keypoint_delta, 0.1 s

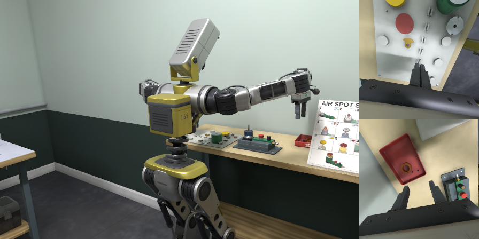R 594 383 1514, 0 100 0, -73 0 -69, 50. L 71 467 1761, 1 100 0, -64 0 -77, 2. Base. Camera 536, -1 23 97, 100 6 0

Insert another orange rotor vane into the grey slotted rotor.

R500500500 L514468490497499495499500505 B500500500
